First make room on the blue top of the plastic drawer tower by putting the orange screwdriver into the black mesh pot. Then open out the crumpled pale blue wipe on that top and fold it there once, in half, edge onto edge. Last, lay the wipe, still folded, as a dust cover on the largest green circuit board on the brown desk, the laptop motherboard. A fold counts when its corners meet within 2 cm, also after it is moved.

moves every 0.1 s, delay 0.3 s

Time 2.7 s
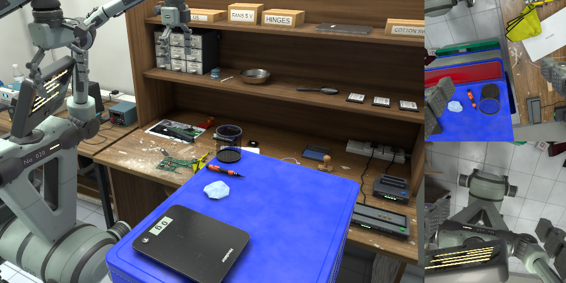C529 R408571449500600500454500411116e341551417 L473571521500600500546500589116e398551518

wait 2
L500500501
L501501503
L502502506
L502503508501500501500
L503503509501501501500e504502497
L504504510501501501500e505502495
L503504512502501501500e505502497
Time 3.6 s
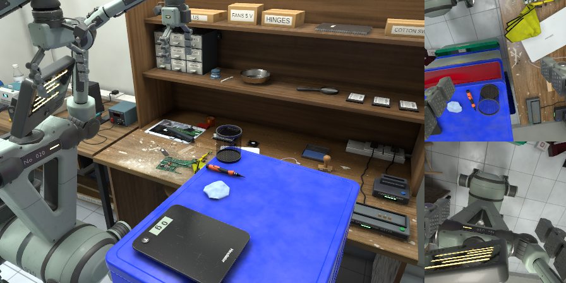C529 R408571449500600500454500411116e341551417 L473572522500600500546500589116e398551519

L503505515502502501500e505502498
L504506515502503501500e506502497
L505506515502503501500e507502496
L504505515502504501500e508503495
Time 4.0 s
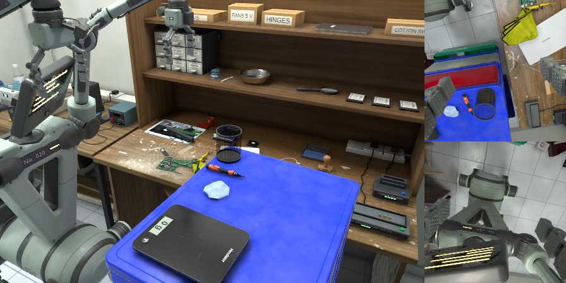C529 R408571449500600500454500411116e341551417 L475573527499600502547499588116e400552518

L503505514502506502500e508503494
L503505513502507502500e509504493
L504505514502508501500e509504492
L504505514502509501500e509505492
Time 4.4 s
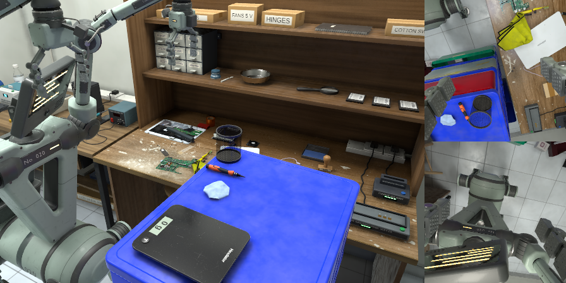C529 R408571449500600500454500411116e341551417 L476576533497600504552498585116e403553516

L503505514502509502500e510505491
L502504515502509502500e510506490
L502503515503510501500e510507490
L501502516503511501500e510508490
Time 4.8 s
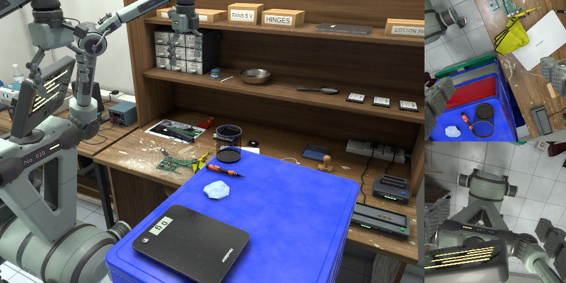C529 R408571449500600500454500411116e341551417 L478578540495600507563497578116e407555513

L500501516503512502500e511508490
L499500516504513502500e511508489
L499499515505513502500e511509488
L498497514505514502500e512510488
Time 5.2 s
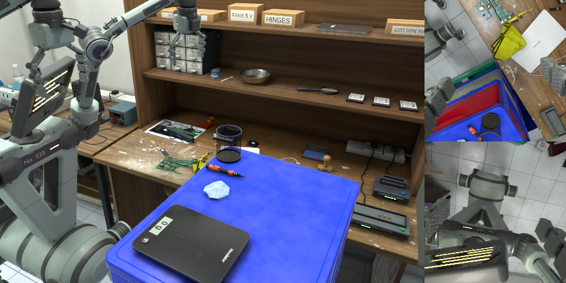C529 R408571449500600500454500411116e341551417 L478580546494599512574496567116e412557509

L498495514505515502500e512511487
L497494513506515503500e512511487
L496492511507516503500e512512487
L496490510508517504500e512514487
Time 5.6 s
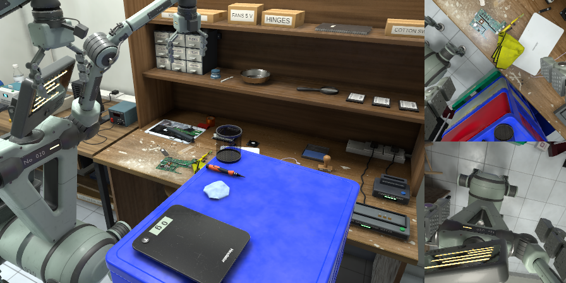C529 R408571449500600500454500411116e341551417 L478579553495598519586495550116e417561505

L495488508509518504500e512514487
L495487506509518505500e511515486
L494485503510519506500e512515486
L494483501511520507500e512516486
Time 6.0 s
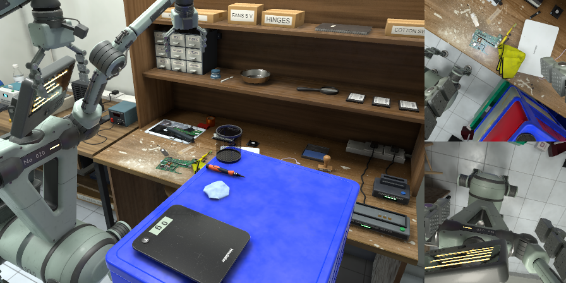C529 R408571449500600500454500411116e341551417 L476575559496595530596495526116e423566499

L493481498512520508500e511518486
L493480494513520509500e511519486
L493478490515520511500e511520485
L494477490516516510500e513521488
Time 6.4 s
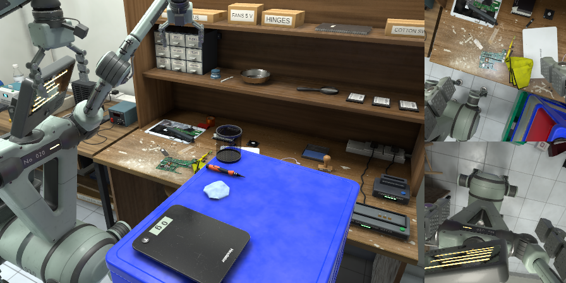C529 R408571449500600500454500411116e341551417 L474569560500590544600502497116e428573493

L496478493517505503500e517523492
L499479500517490493500e522524500
L502479506518478482500e527525508
L504480508520472474500e529527512
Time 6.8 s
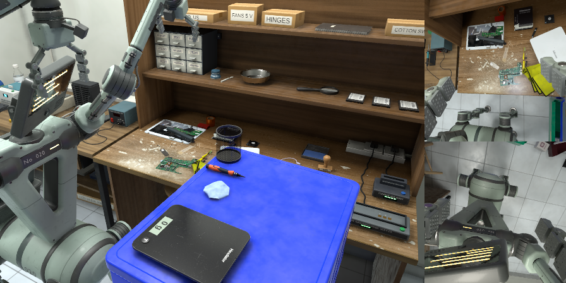C529 R408571449500600500454500411116e341551417 L471559557503578563593520471116e433582487

L505479503523472471500e528529514
L508479496525475469500e527531515
L510480488527478468500e526532516
L512481482529481469500e524533519
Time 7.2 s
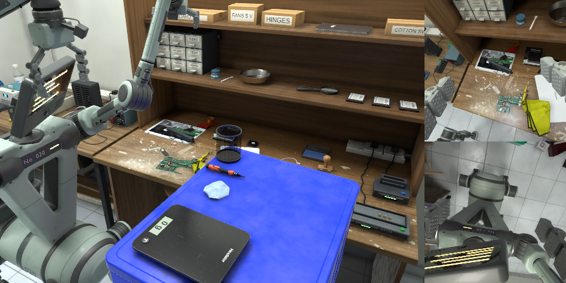C529 R408571449500600500454500411116e341551417 L471549558498557582600501501116e444593489

L509483479530485469500e522532521
L495482482529486466500e519526524
L472479487526486463500e516516530
L451478491524485460500e513507536
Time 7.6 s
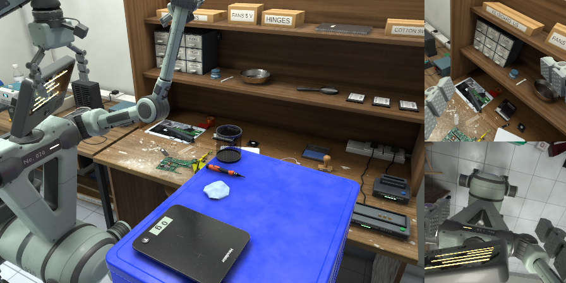C529 R408571449500600500454500411116e341551417 L475540553486522596583449524116e455607497

L442483489524486459500e511501539
L443490483525487460500e508500541
L449498477527489462500e506500542
L457505473530491465500e505501542
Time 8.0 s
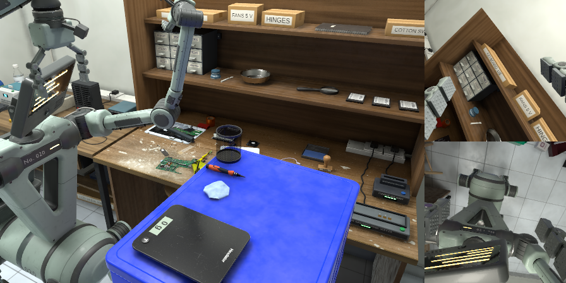C529 R408571449500600500454500411116e341551416 L465532546468494595537407506116e462615510

L465512470532493468500e503502542
L474518469533495471500e500503543
L481522470533494476500e497502545
L483518469529486486500e493500548
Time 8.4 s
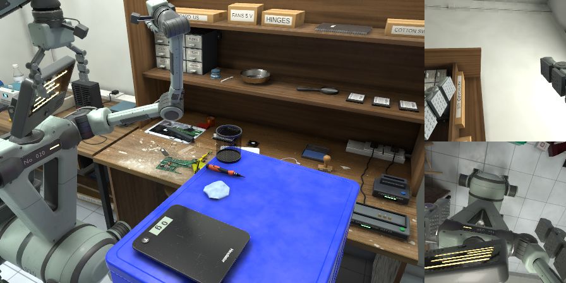C529 R408571449500600500454500411116e341551416 L443530536447479582483408466116e465616528

L484510466519468499500e488496554
L488502465503449505500e483495557
L494504470490439499500e479494556
L497512479488444488500e476497552
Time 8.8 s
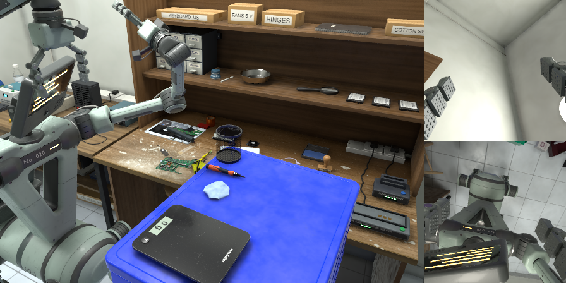C529 R408571449500600500454500411116e341551417 L435538521430462560464446424116e464617547

L497522488494456481500e477498543
L496531489501467477500e481500532
L497537484505475476500
L500543476507481475500
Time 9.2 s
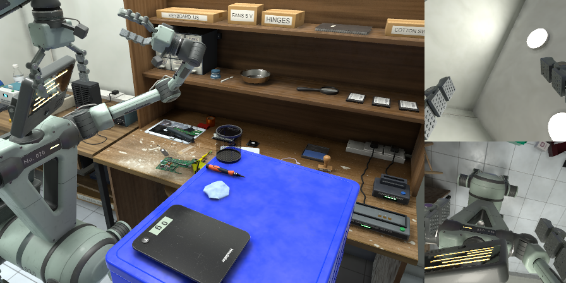C529 R408571449500600500454500411116e341551416 L432542508407464493528441424116e455615571

L504547469508485475500
L507549465507488474500
L509549465507492474500
L511549468508494474500
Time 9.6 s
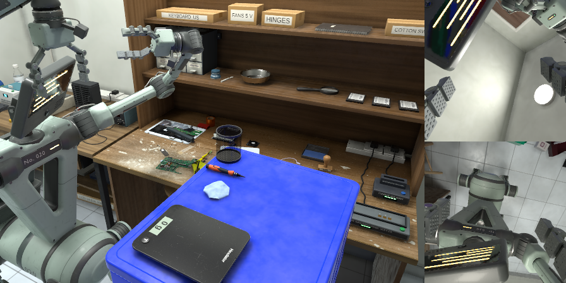C529 R408571449500600500454500411116e341551417 L432558501411498454535433434116e449615581

L515547472507494474500
L518543476507495474500
L520540480507496475500
L522537483507497476500
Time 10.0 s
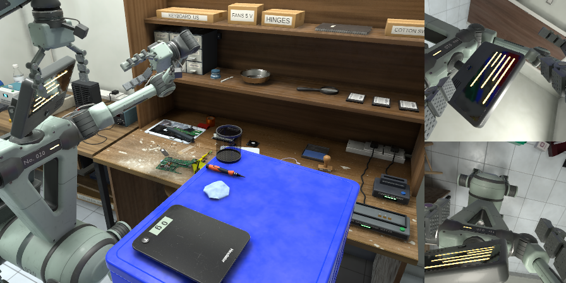C529 R408571449500600500454500411116e341551417 L436580485425536445518431430116e451612577

L524533486507498476500
L525529488506498477500e505496489
L525525490506499478500
L526521492506499479500
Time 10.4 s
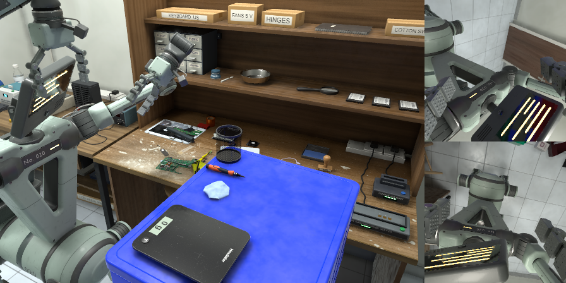C529 R408571449500600500454500411116e341551417 L445599476448567447496436423116e452609572

L525517493506499479500
L525514495506500480500
L524511496506500482500e502496491
L523508496505500483500e503499491
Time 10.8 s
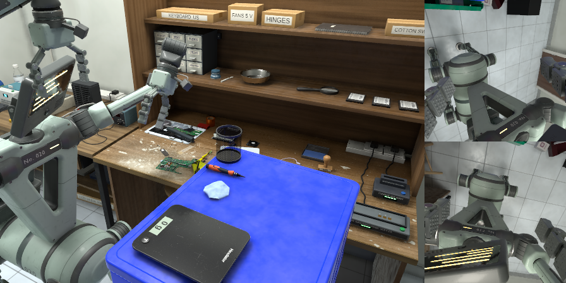C529 R408571449500600500454500411116e341551416 L456610472474585454477448418116e454607567

L521506497505500483500
L520503498505500484500
L519501498504500486500
L518500498504500487500
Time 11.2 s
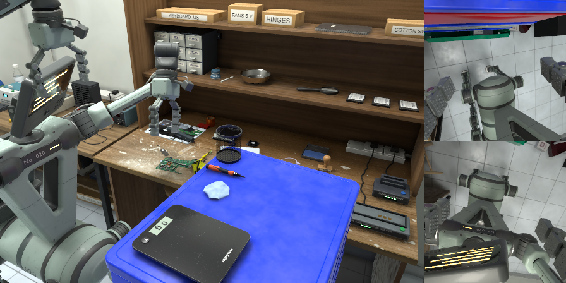C529 R408571449500600500454500411116e341551417 L467615470500592462464464414116e455605563

L516499498504500488500e502498493
L514498498504500488500e502499493
L512498498503500490500
L511497499503501491500
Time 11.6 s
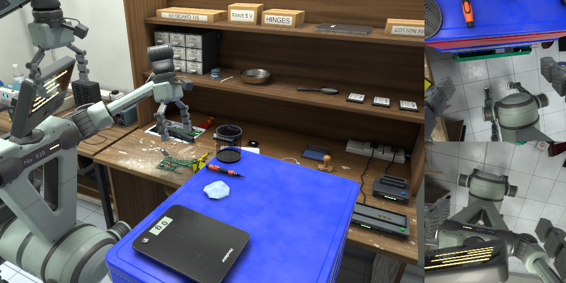C529 R408571449500600500454500411116e341551417 L476616469520593469458480412116e455603561

L510497500503501492500
L508497500502500493500
L506498499502500494500
L505498499502500496500
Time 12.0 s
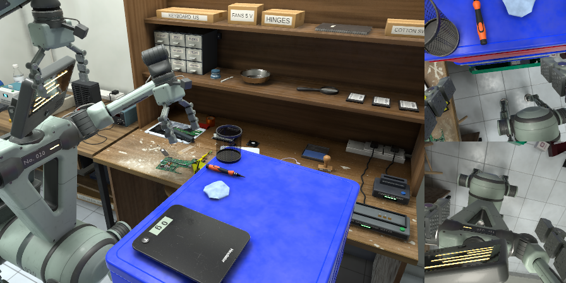C529 R408571449500600500454500411116e341551417 L482615468535590474455491411116e456602558

L504498499501500497500e502502497
L503498500500500498500
L501500500500500499500
hold
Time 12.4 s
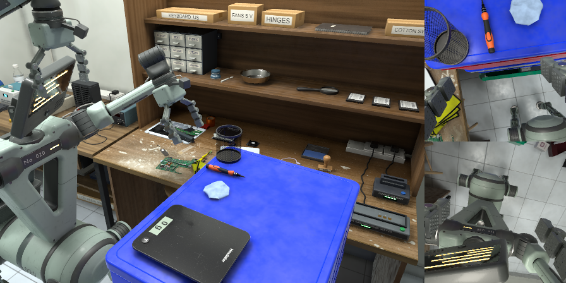C529 R408571449500600500454500411116e341551417 L485614468542588477454499411116e456601557

L500500500
hold
hold
L500500499500497500460
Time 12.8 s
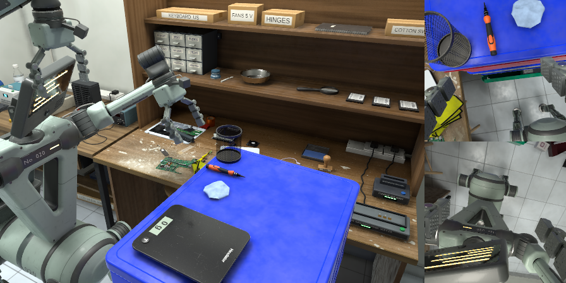C529 R408571449500600500454500411116e341551417 L485614468544587477454500411116e456601557

L499501496500494500460
L498502493500490500460
L497503491500485500500e498486485
L496503490500483499460e494479483
L496503489500483499460e492477482
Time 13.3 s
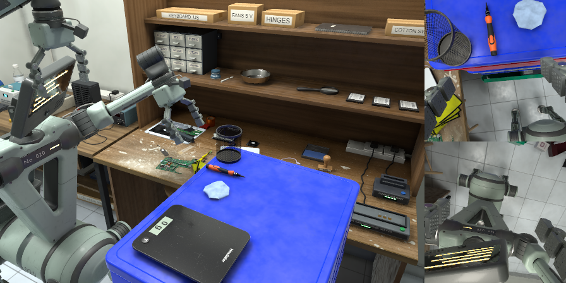C529 R408571449500600500454500411116e341551417 L485614467545587479458500409116e456600555

L496504489500483500460e491478480
L496503489500483500461e490478479
L497503490500483500500e489479478
L496503490500483500500e488479478
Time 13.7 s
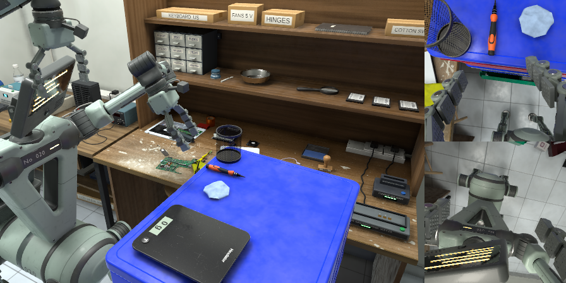C529 R408571449500600500454500411116e341551417 L484615463550586491482500402079e454593548

L496503489500482500500e485478476
L496503489500482500500e483478474
L496503489500482500500e487484474
L496503489500483500500e488488474
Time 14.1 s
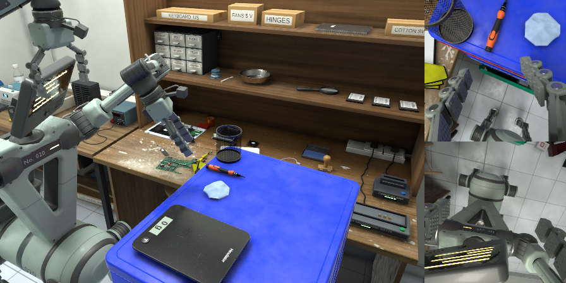C529 R408571449500600500454500411116e341551417 L482617458550587505509500400068e449583538

L496504490500483500500e487489473
L496503489500483499500e488493473
L496503489499483499500e487493472
L496504489499482500500e487495471
